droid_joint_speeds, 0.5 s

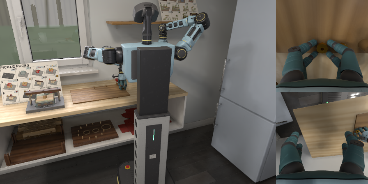R joints -7 136 28 126 -43 76 135, 348 -219 317, 0 0 -100, 0 100 0, 112, tips 19 -66 131, 19 66 131, -19 66 131, -19 -66 131. L joints 86 32 -111 100 -98 68 79, 438 104 25, 0 0 -100, 99 15 0, 24, tips 18 20 131, 19 -20 131, -19 -20 131, -19 20 131. Torso joints 752. Base. Camera -1174 353 656, 90 -22 -38, -23 -97 1

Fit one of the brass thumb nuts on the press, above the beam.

[0.00, 0.00, 0.00, 0.00, 0.00, 0.00, 0.00, 0.00, 0.000, 0.000, 0.000, 0.000, 0.000, 0.000, 0.000, 0.000, 0.000, 0.000, 0.000, 0.000, 0.00, 0.00, 0.00, 0.00, 0.00, 0.00, 0.00, 0.95, 0.000, -0.022, 0.000, 0.000, 0.019, 0.000, 0.000, 0.017, 0.000, 0.000, -0.018, 0.000, 0.000, 0.000, 0.000, 0.000]
